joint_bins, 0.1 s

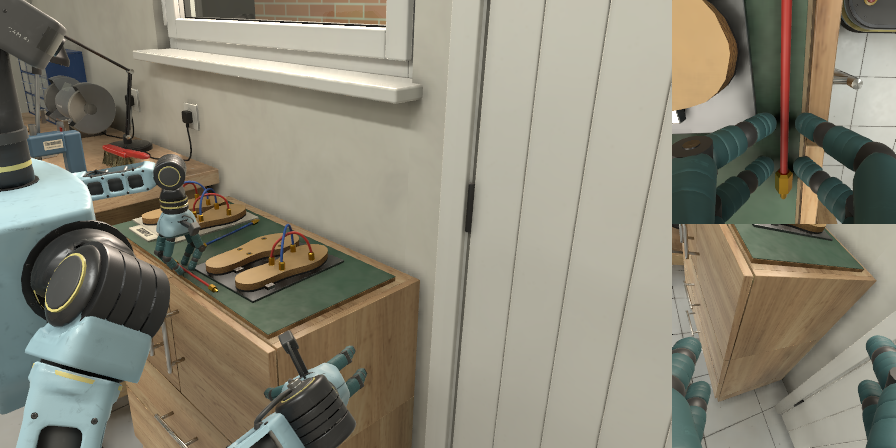R joints -40 18 34 141 -94 72 -172, 339 -234 70, 56 68 -48, 83 -41 38, 112, tips 19 -66 131, 19 66 131, -19 66 131, -19 -66 131. L joints 30 67 -32 109 71 -97 31, 429 351 27, 1 0 -100, -100 -1 -1, 13, tips 18 15 131, 19 -13 130, -19 -15 131, -19 15 131. Torso joints 627. Base. Camera -99 -772 599, 62 69 -37, 74 -67 -1

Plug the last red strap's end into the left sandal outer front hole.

128 128 128 128 128 128 128 255 128 128 128 128 128 128 128 128 128 128 128 128 128 128 128 128 128 128 128 10 128 126 128 128 130 128 128 130 128 128 126 128 128 128 128 128
